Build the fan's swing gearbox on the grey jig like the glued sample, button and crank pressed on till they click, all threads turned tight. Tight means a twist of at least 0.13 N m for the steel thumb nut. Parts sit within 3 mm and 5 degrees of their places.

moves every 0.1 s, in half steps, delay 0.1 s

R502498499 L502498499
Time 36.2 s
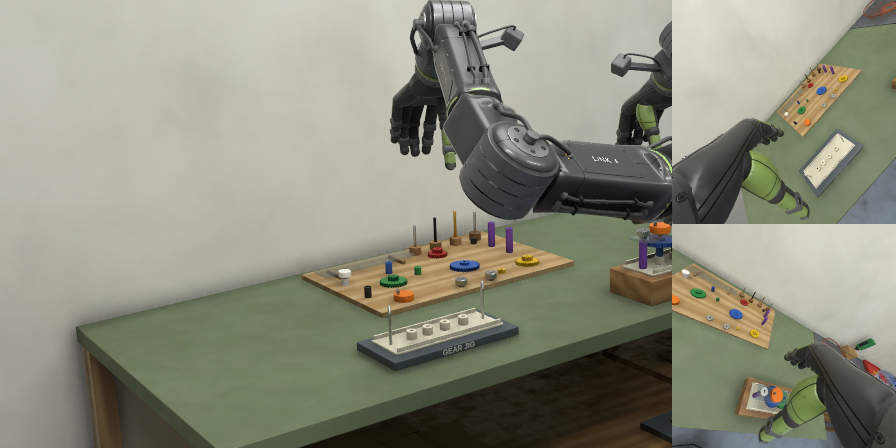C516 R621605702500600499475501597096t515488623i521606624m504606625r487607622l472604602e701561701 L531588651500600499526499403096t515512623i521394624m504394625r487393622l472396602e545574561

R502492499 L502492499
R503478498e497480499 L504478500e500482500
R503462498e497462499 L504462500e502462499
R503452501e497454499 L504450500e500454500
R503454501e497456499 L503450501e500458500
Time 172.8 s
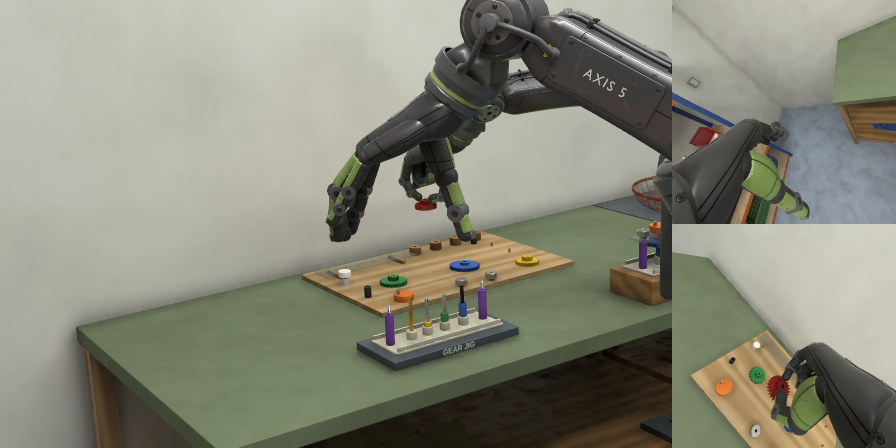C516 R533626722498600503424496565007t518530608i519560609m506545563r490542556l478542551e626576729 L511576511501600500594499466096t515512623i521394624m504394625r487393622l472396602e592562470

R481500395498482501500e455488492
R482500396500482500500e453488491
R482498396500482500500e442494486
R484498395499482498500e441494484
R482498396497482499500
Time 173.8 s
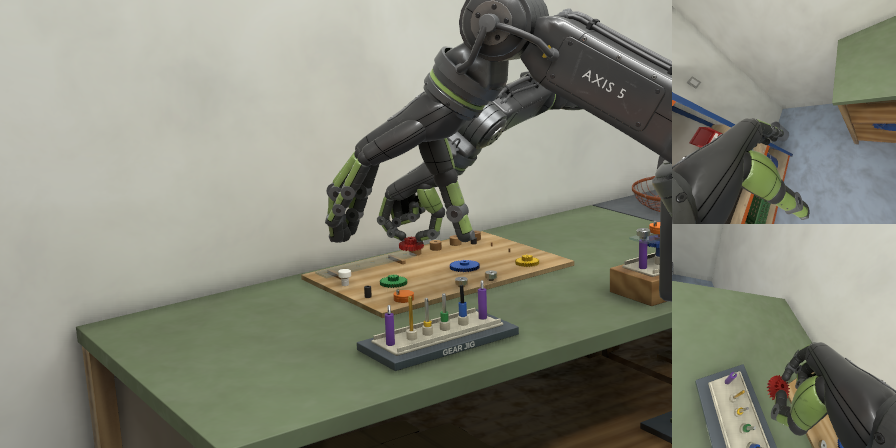C516 R522628667497600501408497538007t518530608i519560609m506545563r490542556l478542551e594574717 L510576510501600500594499466096t515512623i521394624m504394625r487393622l472396602e592562470

R496534474 Le504498500
R501528495
hold
hold
hold
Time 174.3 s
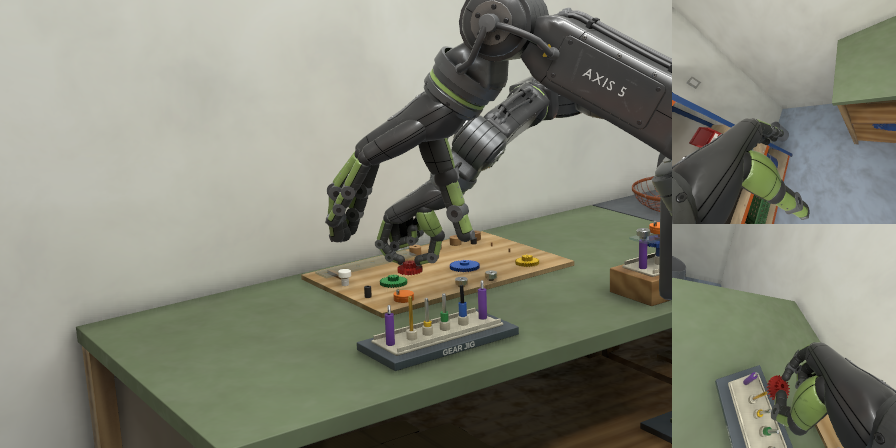C516 R521634663497600501407497537007t518530608i519560609m506545563r490542556l478542551e591576716 L510576511501600500594499466096t515512623i521394624m504394625r487393622l472396602e592561470

hold
hold
R502498503
hold
hold
R504498502
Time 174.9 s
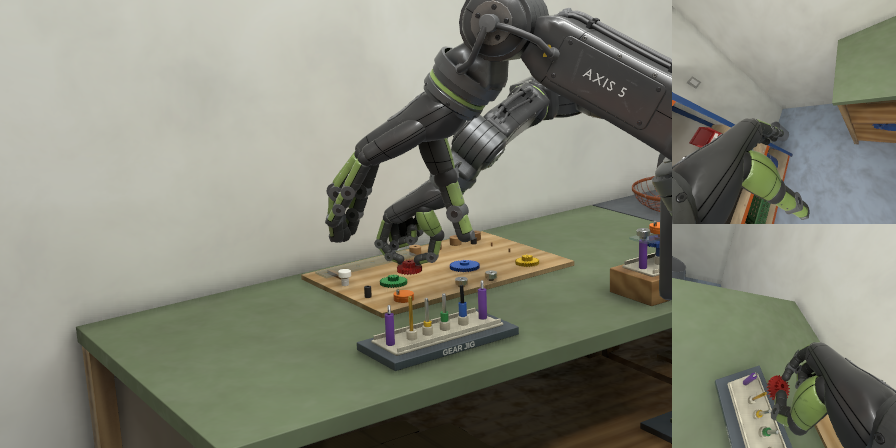C516 R521634664497600501407497537007t518530608i519560609m506545563r490542556l478542551e591576716 L510576510501600500594499466096t515512623i521394624m504394625r487393622l472396602e592561470

Rt498503497i501491495r500501500
hold
R503504501
R501516502
R501526502
R501528502
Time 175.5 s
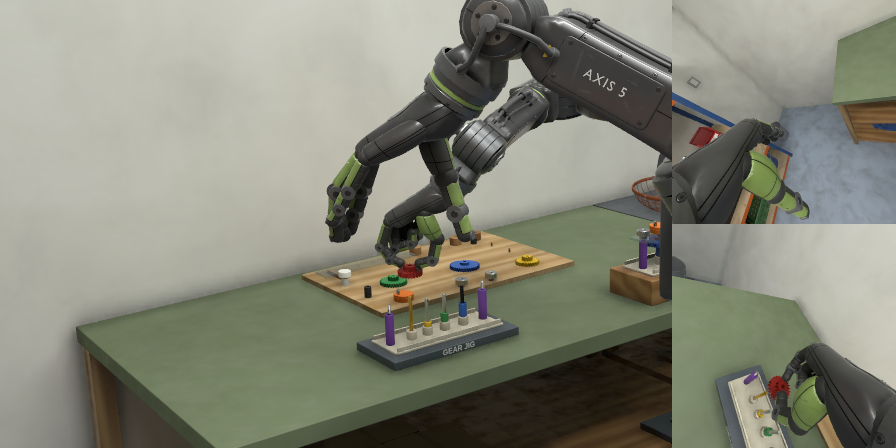C516 R521637664497600501407497537007t517529608i518560609m506545563r490543556l478542551e591578716 L510576510501600500594499466096t515512623i521394624m504394625r487393622l472396602e592561470

R501530502
R503530501
R503526501
R503520501
R503512501
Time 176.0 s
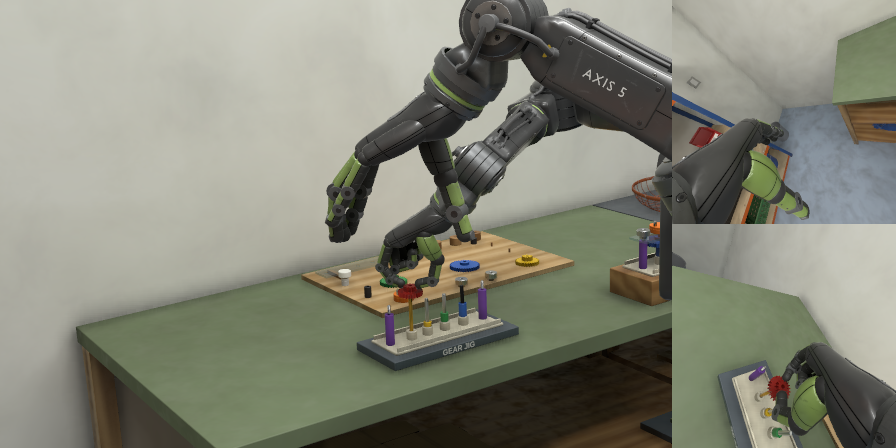C516 R521645664497600501407497536007t516529608i518560609m506545563r490543556l478542551e591582715 L510576510501600500594499466096t515512623i521394624m504394625r487393622l472396602e592561470

hold
hold
hold
R501510502
R501524502
R501534502
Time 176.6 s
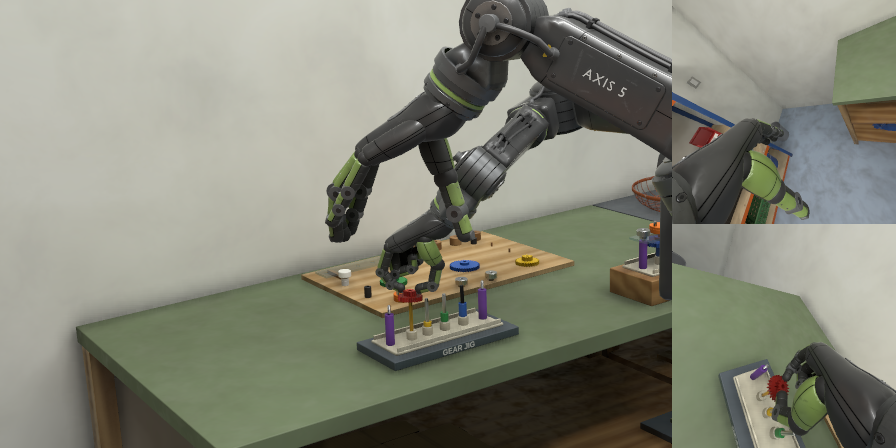C516 R521648664497600501407497537007t516529608i518560609m506545563r490543556l478542551e590584715 L510576510501600500594499466096t515512623i521394624m504394625r487393622l472396602e592561470

R503536501
R503534501
R504532502
R503524501e499510498
R503516501e496502498
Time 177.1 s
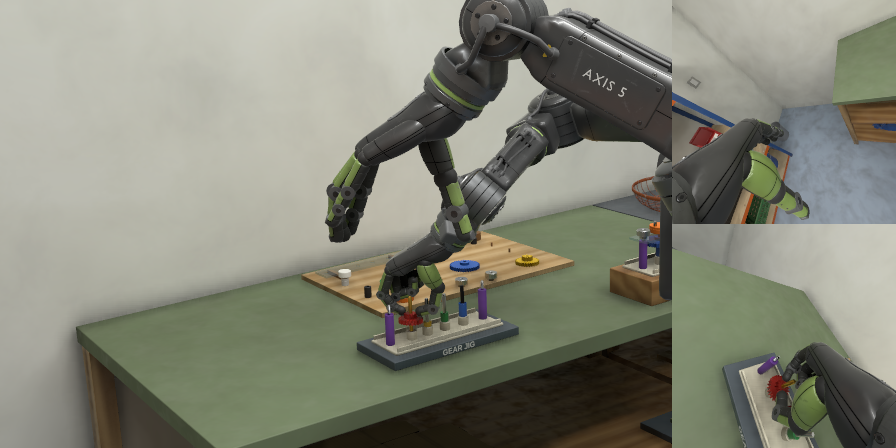C516 R521657664497600501407497537007t516529608i518560609m506545563r490543556l478542551e590589714 L510576510501600500594499466096t515512623i521394624m504394625r487393622l472396602e592561470

R501506502
hold
hold
hold
Rt500502499i501495498
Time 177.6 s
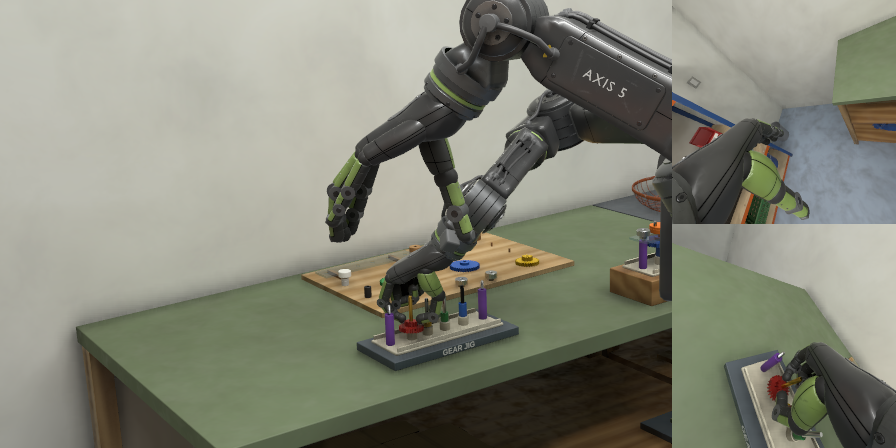C516 R521658664497600501407497537007t516529608i518560609m506545563r490543556l478542551e590589714 L510576510501600500594499466096t515512623i521394624m504394625r487393622l472396602e592562470

Rt500501500i500499500
Rt500498500i500502500
Rt500495501i500505500
Rt499490500i498512499m500499503r500499502l500499501
Rt500495499i499509499m500499507r500498505l501497503
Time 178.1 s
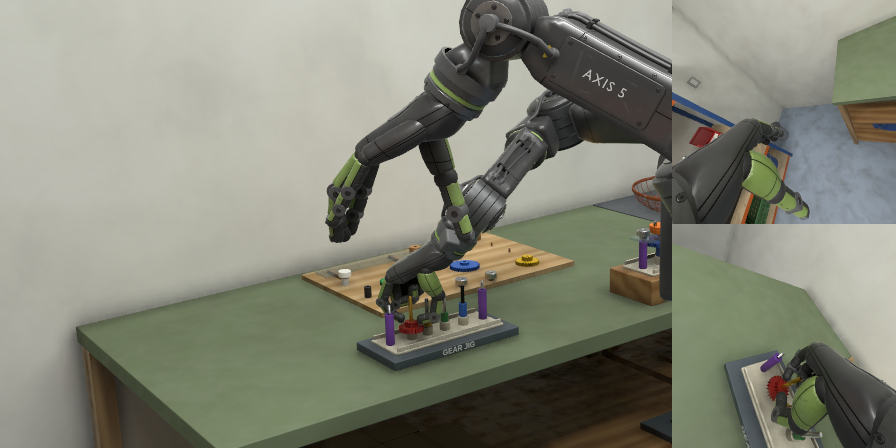C516 R521658664497600501407497537018t516523608i517567609m506544564r490543557l478541551e590589714 L510576511501600500594499466096t515512623i521394624m504394625r487393622l472396602e592562470

Rt500499498m500498507r500499504l500499504
Rm500499507r500497504l500499503
Rt501502499i500499499m500500505r500498504l501499506
Rm500501504
R503486501
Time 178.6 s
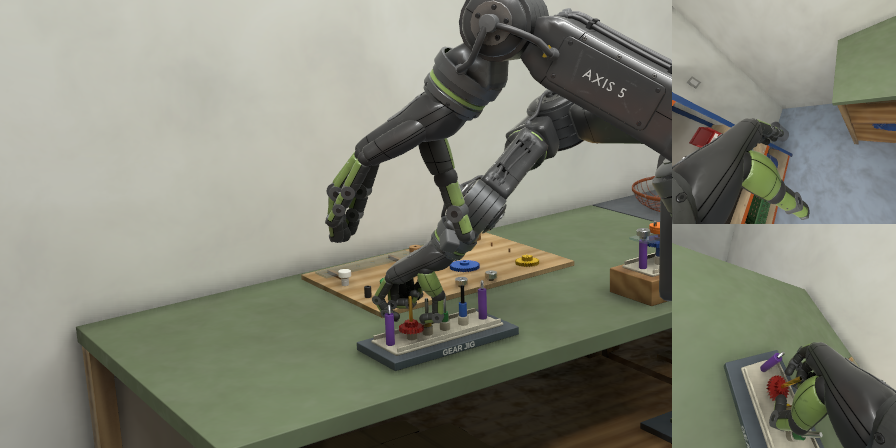C516 R521658664497600501407497537017t517524606i517570608m506543573r490539563l479539558e590589714 L510576510501600500594499466096t515512623i521394624m504394625r487393622l472396602e592562470

R503466501r500500502
R503442501
R503422501
R505408504r500501501e508450509
R505400509e513440511
